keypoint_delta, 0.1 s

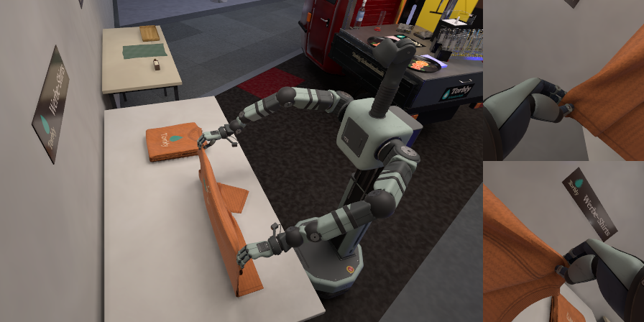R -151 946 1099, -54 82 -19, -78 -57 -25, 0, tips 12 38 102, 14 50 105, 2 48 104, -10 43 102. L 47 943 503, -54 82 -17, 78 57 26, 0, tips 16 -36 102, 21 -49 106, 3 -48 105, -11 -44 103. Base. Camera 1196, 3 68 73, 100 -5 0

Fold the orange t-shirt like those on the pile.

R520512506t505521488i503481492m501493496r500500500 L521512506501500500501500500t501476487i496518492m501508496r500500500 B500500500
